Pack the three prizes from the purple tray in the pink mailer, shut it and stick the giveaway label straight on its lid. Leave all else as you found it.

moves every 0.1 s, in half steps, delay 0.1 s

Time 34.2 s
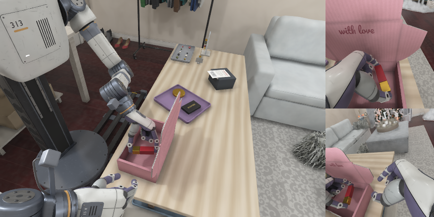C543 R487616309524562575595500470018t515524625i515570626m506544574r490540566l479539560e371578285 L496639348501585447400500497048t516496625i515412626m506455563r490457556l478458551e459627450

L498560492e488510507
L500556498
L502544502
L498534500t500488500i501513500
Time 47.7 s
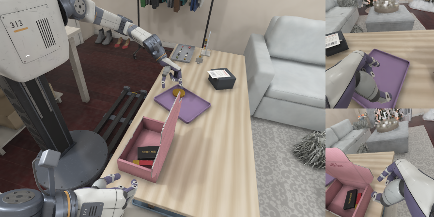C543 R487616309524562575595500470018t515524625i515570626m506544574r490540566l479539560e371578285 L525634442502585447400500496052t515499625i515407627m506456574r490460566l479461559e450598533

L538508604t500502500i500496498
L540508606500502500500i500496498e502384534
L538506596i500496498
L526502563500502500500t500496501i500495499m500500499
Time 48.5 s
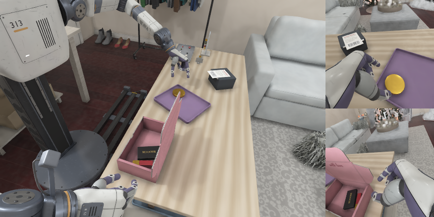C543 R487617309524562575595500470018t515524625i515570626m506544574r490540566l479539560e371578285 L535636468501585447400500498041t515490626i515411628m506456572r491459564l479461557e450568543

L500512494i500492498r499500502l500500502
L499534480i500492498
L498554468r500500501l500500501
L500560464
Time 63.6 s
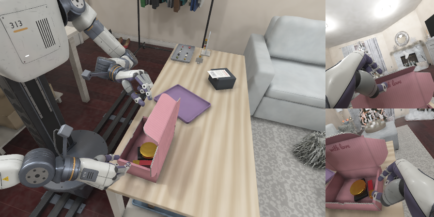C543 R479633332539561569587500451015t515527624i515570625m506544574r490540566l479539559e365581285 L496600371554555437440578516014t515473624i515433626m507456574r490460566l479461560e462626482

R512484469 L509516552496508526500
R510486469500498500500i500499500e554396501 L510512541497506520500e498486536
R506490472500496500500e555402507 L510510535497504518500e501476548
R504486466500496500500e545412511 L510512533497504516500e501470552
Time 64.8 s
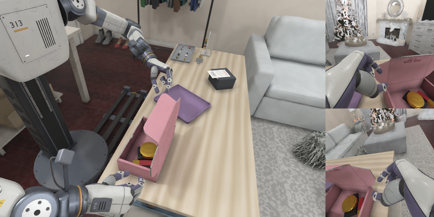C543 R493621313529558576593500464015t515526624i515568625m506544574r490540566l479539559e392545289 L512612401504566425408532523014t515473624i515433626m507456574r490460566l479461560e464598522

R545488489502494500500e539514516 L580524499494510538500
R522494495 L575520487494508534500
R504498498 L561516482496508530500
L535508488497506518500
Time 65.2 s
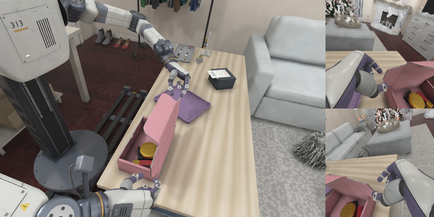C543 R502618311525557578595501469015t515526624i515568625m506544574r490540566l479539559e400547293 L527617402481560422405508529014t515473624i515433626m507456574r490460566l479461560e472588519

L512502495
hold
hold
hold
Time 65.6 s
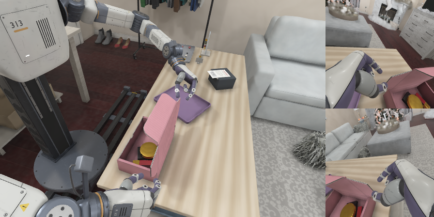C543 R502618311526557578595500469015t515526624i515568625m506544574r490540566l479539559e400547293 L532618400475557422405501531014t515473624i515433626m507456574r490460566l479461560e476587515

hold
hold
L498502500
R500500498
L498500500
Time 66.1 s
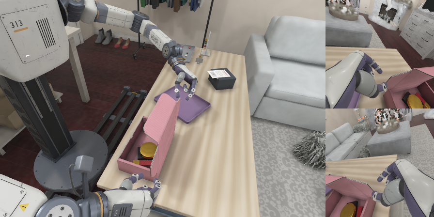C543 R501618311526557578595500468015t515526624i515568625m506544574r490540566l479539559e400547293 L531618400475557422405501531014t515473624i515433626m507456574r490460566l479461560e476587515

hold
hold
R500500504t500501500i500499500 L498500498t500499500i500502500
R505500518500498500500t500503499i500497499 L489498487500498502500t500497500i500504499
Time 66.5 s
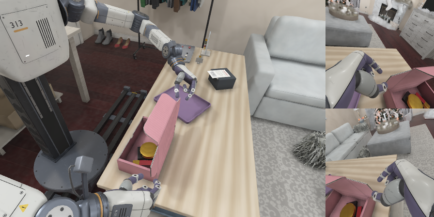C543 R501618310526557578595500468015t515526624i515568625m506544574r490540566l479539559e400547293 L531619400475557422405501531014t515473624i515433626m507456574r490460566l479461560e476587515

R508500534500496498500t501510498i501490498m500500498r500500498l500500499e500510498 L482498475t501491498i501509497m500500498r500500498l500500498
R510500541t500503499i500496499m500499500r500500499l501500500e498514496 L480498465500498502500t500498499i500503499m499500500r500499500l501500500
R510500539t501507498i501493498m500500498r500500498l500500498e498514496 L486500465t501494499i501506499m500500498r500500498l500499499
R510498535t499497501i499503501m500500501r500500501l500500501e500510498 L488498467t500502501i500497501m500500501r500500501l500500501
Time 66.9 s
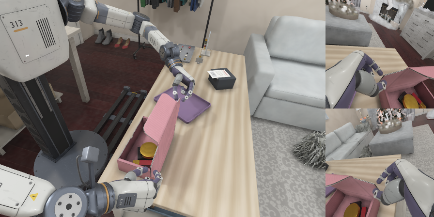C543 R503618317525557578595499470005t515532623i516561624m506543573r490540565l479539559e400548292 L528618395475557422405500530005t515468623i516439624m506456573r490460565l479461559e476588514

R510500529t500504499i500496499m500500499r500500499l500500499e500512498 L493498476t501493499i501505499m500500499r500500499l500500499
Rt499498502i499501502m500500502r500500501l500500501 L495500486t500501501i499498501m500500501r500500501l500500501
Rt500503500i500498500m500500501 Lt500493498i500507498m500500499r500500499l501500499
R498500500t501510497i502491497m500500498r500501498l500500498 Lt499500500i499499500m500500501r500500501l501500501
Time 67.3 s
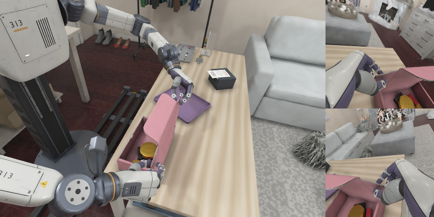C543 R505618322525557578595500470004t515533623i516560625m506543574r490540565l478539559e400550292 L526618391475557422405500530002t516465623i516441624m506456573r490460565l478461559e478590510

Rt500502500i500498500m500501500r500500501l501500500 Lt500493498i501505498m500500498r500500498l501500498
Rt501505499i501494499m500500499r500500499l501500499 Lt500501502i500498502m500500501r500500501l500500501
Rt501510497i501490497m500500497r500500497l501501498 Lt500501502
Rt502516494i503484493r500500497l501500497 Lt499501502i499499502m500500502
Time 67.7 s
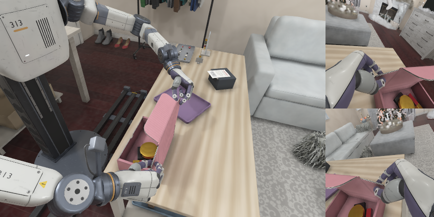C543 R505618322525557578595500470000t516539623i517555624m506544573r490540565l479539558e400550292 L526618391475557422405500530000t515462623i516443624m506456573r490460565l479461559e478590510

Rm500500497r500500497 Lt500497501i500503501
Rt501515495i502486494m500500497r500500497l500500498 Lt500495500i500505500
Ri502486494m500500497l500500498 Lt500494500i501506500
Rt501515494m500500497r500500497l500500498 Lt500495498i501505498
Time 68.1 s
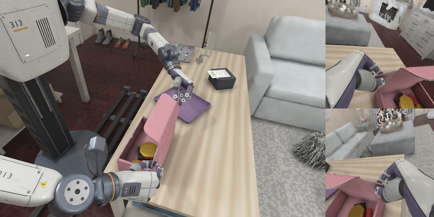C543 R505618322525557578595500470000t516541622i517553623m506544568r490540560l479539555e400550292 L526618391475557422405500530000t515460625i516444626m506456574r490460566l479461560e478590510

Rt502515494i503484493m500500497r500501497l500501498 Lt501488496i502513495m500500498r500500498l500500498
Lt502481491i503520490m500500497r500500497l501500497
Rm500500497l500501498 Lt503478490i504521490m500500497
Rm500501498r499501499l500501499 L500498500m500500497r500500497l501499497
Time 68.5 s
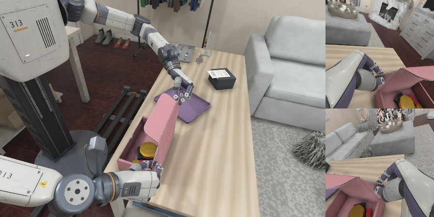C543 R505618322525557578595500470000t516541623i517553624m506544565r490541557l479540552e400550292 L527618391475557422405499530000t516458624i520446626m506456572r490460564l479461557e478590510

Lt501479491i500521490m500500497r500500497
Lm500500497l500500498
Rm500501499r500501499l500501499 Lm500500497r500500497l500500498
hold
R498500500500508500500 L496500500500492500500m500500497r500499497l500499498
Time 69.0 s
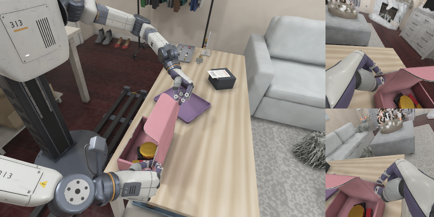C543 R505618322525557578595500470000t516541623i517553624m507545563r490542557l478542551e400550292 L527618391475557422405499530000t515458624i516446625m506456568r490460560l479460554e478590510

R494502502500524500500 L492502500500476500500
R490502507500536500500 L486500501500464500500m500500497l500499498
R489502509500540500500 L486500499500460500500r500499498
R489502511500540500500 L488500499498458500500
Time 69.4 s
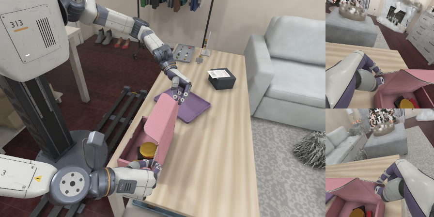C543 R504618322536557574590499457000t516541623i517553624m507546563r490542556l478542551e394552289 L526618391486557419401499516000t514458624i516446625m507456565r490459558l478459552e475595510

R491502511502540500500 L488502497498458500500t505480492m500499498r499499499l500499499
R489502511502540500500e455592493 L486500497498458500500
R487502511502542500500e470574500 L482502495500460500500
R487502513502542498500e488560507 L480502495500460500500
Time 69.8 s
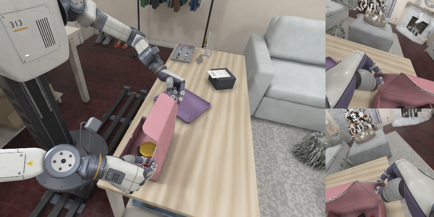C543 R502618323555557561575500434000t515542622i517554624m507546563r490542556l478542551e383569285 L524618391510556418401499487000t513457624i516446625m507455563r490458556l478458551e470607506

R489504515502542498500e503548510 L480502493498460500500
R489504517502540498500 L479502491498458498500
R487504523502540498500 L475502491498458498500e488544431
R486504529502540496500 L471502488498460500500t508481492i504521491r500499500
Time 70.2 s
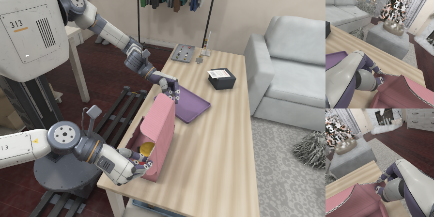C543 R500618324571556543552500415000t514542622i517554624m507546563r490542556l478542551e381579287 L521618391533555424409499460000t513457623i516445626m507455562r490458556l478458551e467617495

R484504535502538496500t505512495i503482492r500501500 L467504482498462498500
R485506543502530494500e534552528 L463506476498470498500
R485508551502522492500e528562532 L458508468496478496500
R489510555501512490500e518566535 L460510462496488492500
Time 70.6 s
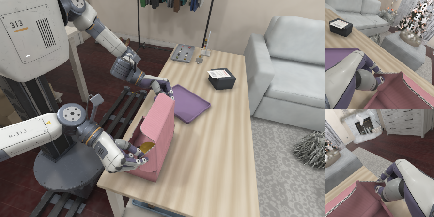C543 R497619328581554523528499404000t516543622i518555625m507546563r490543556l478542551e387587291 L516619390553553434422499437000t514456623i516444626m507455562r490457556l478458551e464625482

R495512556501502488500e510564533 L461514456493498490500
R501512546501496490500e504550526 L472512464496504492500
R502510528 L482508475t502482492i505524489
Rt498515494 Lt499484493
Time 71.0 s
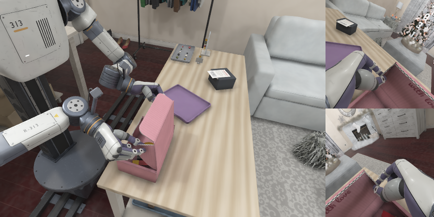C543 R495620336586548518522498402000t519540623i518556625m507546562r490543556l478542551e389598296 L510619384560547436427501432000t519456624i516442627m507455562r490457556l478458551e460628474

L497506486
hold
R505508518502494500500 L495508486
R497516522502492494500e487524511 L485516485496504496500t497484494i505527489
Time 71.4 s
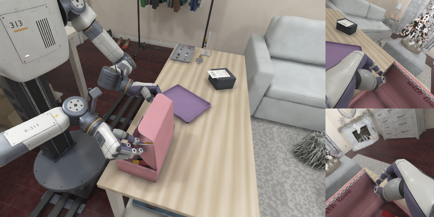C543 R494620337586547517521497402000t519541623i517557625m507546562r490543556l478542551e388599297 L510620384561547436427502432000t520456624i515441627m507455562r490457556l478458551e460629474

R486526527501492486500e469544516 L473524486493502490500
R479534525499488484500e453552517 L467534488495506486500
R479538523495482482500t497514494e447546513 L469538492497514484500
R481542521493478482500e441538512 L474542496499522482500
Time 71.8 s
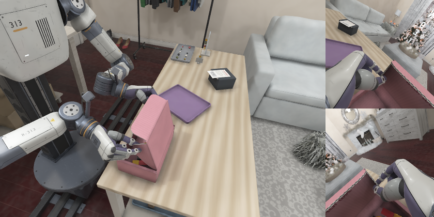C543 R491622338590540518522494403000t518541623i517558625m507546562r490543556l478542551e383606299 L506622384565540436428505430000t518457624i515440627m507455562r490457556l478458551e457630475

R483544519491474485500e441532512 L476544497501526480500t497483493i505529488
R487544517489474487500e443528511 L480544499501528482500
R487542513489474487500e445524511 L482544503501528484500
R486538505491474489500e448516509 L485540509503528488500
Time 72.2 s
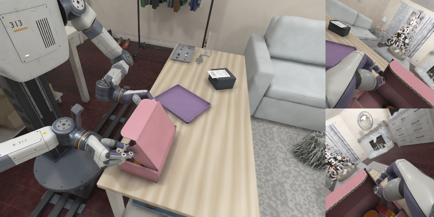C543 R486629339592530526532482407000t517540623i517559626m507546562r490543556l478542551e370612301 L501629386562529427422517440000t518459625i516439627m507455562r490457556l478458551e455630486

R488536499494476494500e454510505 L489536511504528492500
R494524500e474504502 L494524504504520498500
hold
R500510504500494502500 Lt498479491
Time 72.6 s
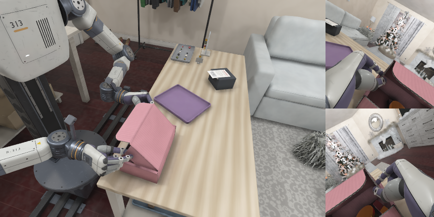C543 R484633338590526533540476411000t517537624i518558626m507546562r490543556l478542551e362615303 L500633389555526421417523450000t517461625i517441627m507455562r490457556l478458551e455627495

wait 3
Rt499514495i502482493 L496510496t499489496i502515495
Rt498511496i501485494 Lt500499500i500499500
Rt497509497i500487495 Lt500502500i500498500
Rt497508497i500489496 Lt499504500i499496500
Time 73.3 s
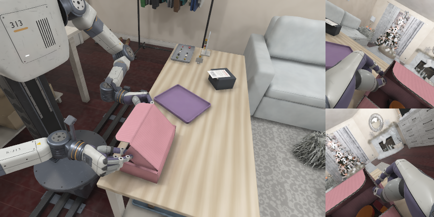C543 R484634338590526533540476411001t517536624i518558625m507546562r490543556l478542551e362615303 L499633389555526421416523450000t517462625i517440627m507455562r490457556l478458551e455627496

Rt498507498i501490497 Lt499510499i499493498m500500502r500501502l500501501
Ri501491497 Lt498511499i498493498m500501506r500501504l501503503
Rt498506498i501492497m500499501l500500501 Lt499507499i498495497m500500507l500501504
Ri501493498r500500501l501499501 Li499500499m500500506r500501506l500501503
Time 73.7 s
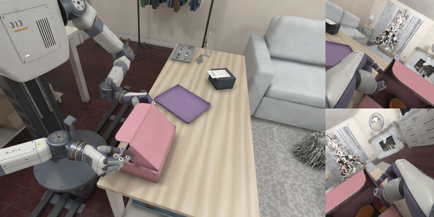C543 R484634338590527534541476412001t516535624i516557625m507545562r490543556l478542551e362615303 L499634388553527420415522452011t516470625i516433626m507455564r490458558l478459552e455627496

Rm500499502 L494504502t500501500m500499504l501501505
Rt498505499r500499501l501499501 L484510505t499501500i500502501m500500502r500501505
Ri501494498r500499501 L477508519504502498500m500500502r500500502l501500504
Rm500500501l500500501 L480496541514506493500r500500502l500500502e503476546
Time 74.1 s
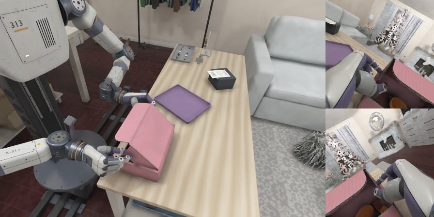C543 R484634339590527535541476412000t516536624i516557625m507544564r490543557l479541552e361615302 L498635389553528420415522452015t516473624i515432625m507455571r490459564l479461558e454627497

Rm500500501 L477476551523508489500t500505500i500496500m499500502e511462557
L462458542529510486500e511464551
Rm500500501r500500501 L445448517531512486500e508478526
L439444492531512484500m500501501e510496495
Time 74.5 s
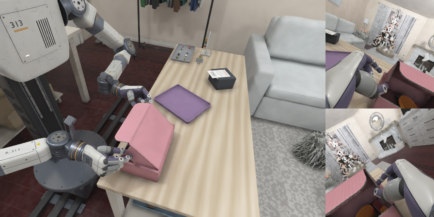C543 R484634339590527535541476412000t516535624i516557625m507544565r490542558l478541553e361615302 L492631397551535422415534460020t515477624i515429626m506455573r490460566l478461559e455621506

L440444468531512484500e512510467
L443444455531512484500m500501501e515520445
L452446443531512486500e520522425
L468452430531512486500e527520408
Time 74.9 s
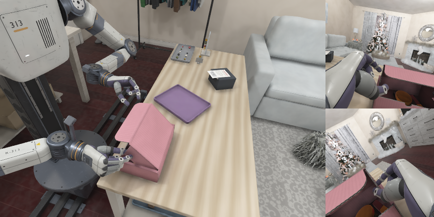C543 R484634339590527535541476412000t516535625i516557625m507544566r490542559l478541553e361615302 L481621394549546426416549475021t515478624i515428626m506456574r490460566l478461559e458622502

L485460419531512484500e532510400
Rt497505498l501500501 L499468414531512484500e534498400
L509474411531512486500e536488402
L515476409531512486500e536478404
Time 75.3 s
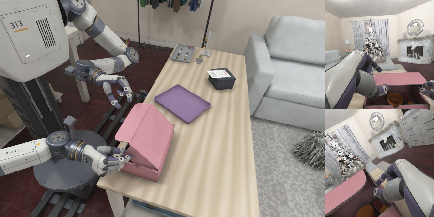C543 R484634339590527535541476412000t516535624i516557625m507544566r490542559l478541553e361615302 L475612378549557434422562496021t515478624i515428626m506457574r490460566l478461559e464625482

L515478409531512484500e535472408
L515478409531512484500e531466410
L512484429525508488500e522470431
L506490466514504495500
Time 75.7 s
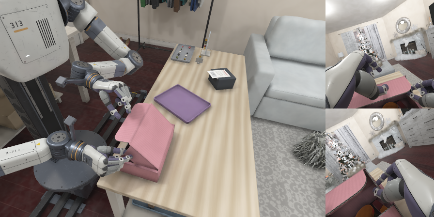C543 R484634339590527535541476412000t516535624i516557625m507544566r490542559l479541553e361615302 L478608360551566444429569517021t515478624i515428626m506457574r490460566l478461559e471619463

hold
hold
hold
hold
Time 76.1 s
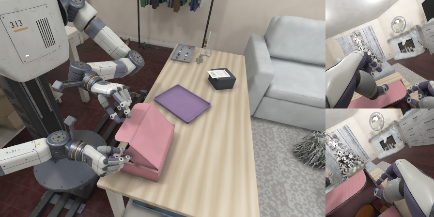C543 R484634339590527535541476412000t516535624i516557625m507544566r490542559l479541553e361615302 L479606356551568448431569522021t515478624i515428626m506457574r490460566l478461559e472617458

hold
L510514497500498500500
L518528495500496502500
L520538495500496504500
Rt498504499i501496499 L518536495502498506500
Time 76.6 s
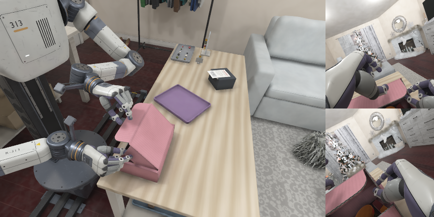C543 R484634339590527535541476412000t516535624i516557625m507544566r490542559l479541553e361615302 L480609355551568448431569521021t515478624i515428626m506457574r490460566l478461559e471618459

Rt499501500i500499500 L512522497
Rt500499500i500501500 L504510500500500502500
Rt500497500i499503500 L500502500
Rt500495500i500505500
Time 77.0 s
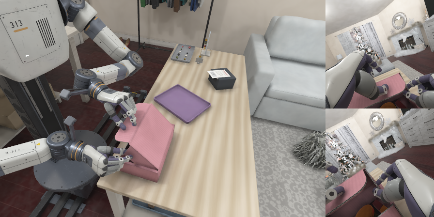C543 R483634339590527535541476412002t516534625i516558625m507544566r490542559l479541553e361615302 L483614354550570449429567521021t515478624i515428626m506457574r490460566l478461559e471619460

Rt499493500i499507500m500500502r500499503l500499502
Rt499496500i499507500m500501504r500498503 Lt500501501
Ri499504500r500498504 Lt500502501
R498500500i500501500m499501503r500499503l500500502
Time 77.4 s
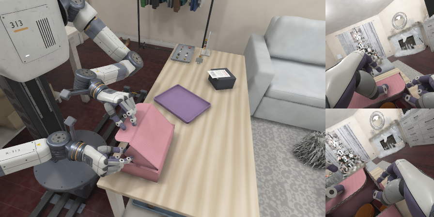C543 R484635339589527536542477412012t515528624i515565625m507544568r490541561l479540555e361615302 L483614354550570449428567521020t515478624i515428626m506457574r490460566l478461559e470619460

R490506503i500499500
R480512503m500500502r500500502l500500502e477510509
R470522500500496502500m500500502r500500502l500500502e461512512 Lt500502500
R466526494498494504500e454504507
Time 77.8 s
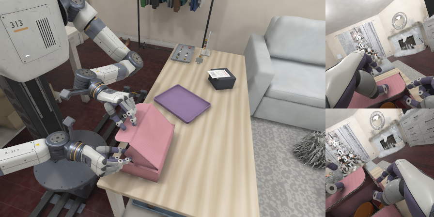C543 R482636339589527536542477412013t515528624i515566625m506545571r490540564l478540557e359616303 L483614354550570449428567521021t515478625i515428626m506457574r490460566l478461559e470619460

R475516485497484512500m500500502e463482488
R491500481495476520500l501499501e478462469
R501488480495470522500m500499501e493446458
R505486484495468524500m500499501e507432451
